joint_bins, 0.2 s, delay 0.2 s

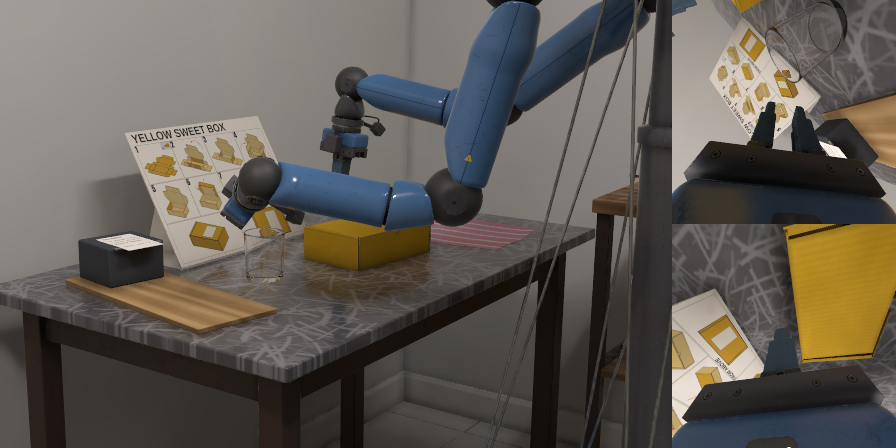R joints -23 44 58 4 -95 -69, 647 41 886, 8 10 -99, -100 -4 -9, 0. L joints 42 8 93 61 -78 -23, 560 387 893, 79 -44 -42, 4 73 -68, 26. Torso joints 654. Base. Camera -893 1571 1271, 70 -69 -21, -70 -71 1

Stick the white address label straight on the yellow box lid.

126 126 136 124 121 129 0 134 135 103 143 157 154 70 128 128 128 128
